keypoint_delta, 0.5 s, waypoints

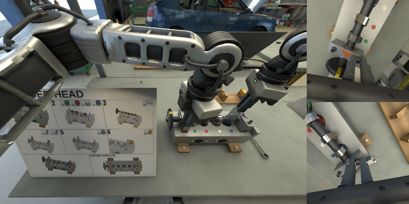R 321 283 241, 0 100 0, 38 0 92, 12. L 112 283 182, 1 100 0, 22 0 -98, 12. Base. Head 0 47. Camera 429, 0 73 68, 100 0 0

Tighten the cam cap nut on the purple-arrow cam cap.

R500499500501500513499500487 L500500500493500512506500489 B500500500
